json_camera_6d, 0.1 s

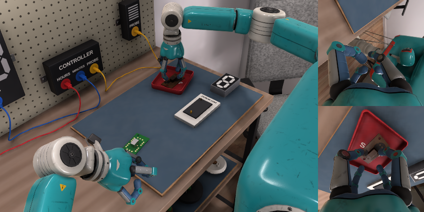R 47 -119 1134, 2 77 64, 78 38 -49, 46, tips 0 -31 123, 31 0 123, 0 29 123, -33 0 124. L -27 150 693, 68 27 68, 7 -95 31, 6, tips 0 0 123, 20 0 91, 0 -19 91, -20 0 91. Base. Camera 696, -3 -77 -64
{"right": {"position": [0.047, -0.119, 1.134], "rotation": [0.622, -0.511, 0.594, 0.783, 0.382, -0.491], "gripper": 0.046, "thumb": [0.000, -0.031, 0.123], "index": [0.031, 0.000, 0.123], "middle": [0.000, 0.029, 0.123], "ring": [-0.033, 0.000, 0.124]}, "left": {"position": [-0.027, 0.150, 0.693], "rotation": [-0.732, 0.165, 0.661, 0.068, -0.948, 0.312], "gripper": 0.006, "thumb": [0.000, 0.000, 0.123], "index": [0.020, 0.000, 0.091], "middle": [0.000, -0.019, 0.091], "ring": [-0.020, 0.000, 0.091]}, "base": [0.000, 0.000, 0.000]}

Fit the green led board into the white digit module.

{"right": {"position": [0.033, -0.104, 1.100], "rotation": [0.611, -0.516, 0.600, 0.791, 0.373, -0.485], "gripper": 0.055, "thumb": [0.000, -0.034, 0.123], "index": [0.035, 0.000, 0.123], "middle": [0.000, 0.034, 0.123], "ring": [-0.035, 0.000, 0.124]}, "left": {"position": [-0.027, 0.150, 0.693], "rotation": [-0.732, 0.165, 0.661, 0.068, -0.948, 0.312], "gripper": 0.006, "thumb": [0.000, 0.000, 0.123], "index": [0.020, 0.000, 0.091], "middle": [0.000, -0.020, 0.091], "ring": [-0.020, 0.000, 0.091]}, "base": [0.000, 0.000, 0.000]}
